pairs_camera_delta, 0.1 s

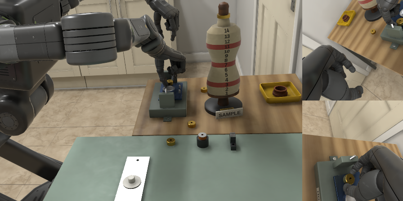R 59 -65 1059, 10 87 48, 71 -40 58, 9, tips 15 30 125, 15 65 126, 6 43 74, -10 40 66, -21 39 60. L 59 -235 1206, 10 87 48, -80 -22 56, 18, tips 15 -24 125, 16 -70 126, 6 -44 74, -10 -41 66, -22 -39 60. Base. Camera 518, -10 -87 -48

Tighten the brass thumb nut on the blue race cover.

R: position x=-1 y=+0 z=+0 rotation rx=+1.1 ry=+10.0 rz=+5.6 grip=-9 thumb thumb_x=+0 thumb_y=+7 thumb_z=-2 index index_x=+1 index_y=-9 index_z=-2 middle middle_x=+0 middle_y=+0 middle_z=-1 ring ring_x=+0 ring_y=+0 ring_z=-1 little little_x=+0 little_y=+0 little_z=-1 | L: position x=+0 y=+0 z=+0 grip=-1 thumb thumb_x=+0 thumb_y=+0 thumb_z=+0 index index_x=+0 index_y=+0 index_z=+0 middle middle_x=+0 middle_y=+0 middle_z=+0 ring ring_x=+0 ring_y=+0 ring_z=+0 little little_x=+0 little_y=+0 little_z=+0 | base forward=+0 left=+0 turn_left=+0.0
